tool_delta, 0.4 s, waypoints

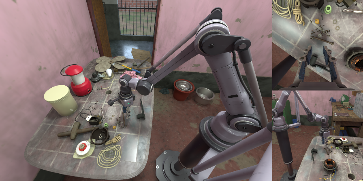R -60 581 379, -4 99 -12, -48 8 87, 36. Camera 1388, 0 71 70, 100 0 0

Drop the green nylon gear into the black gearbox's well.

R566518508505522466500
